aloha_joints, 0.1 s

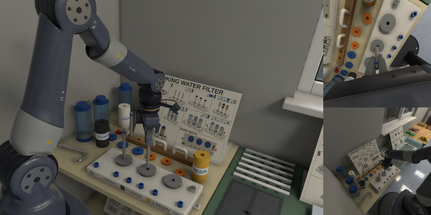R joints 14 27 99 0 54 36, 442 -94 164, 0 0 -100, -76 -65 0, 11. Torso joints 465. Base. Camera -217 -490 686, 79 42 -45, 50 -87 6
[0.241, 0.471, 1.725, 0.001, 0.946, 0.627, 0.10, 0.465, 0.000, 0.000, 0.000]

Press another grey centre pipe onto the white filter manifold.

[0.245, 0.473, 1.731, -0.002, 0.938, 0.625, 0.00, 0.465, 0.000, 0.000, 0.000]
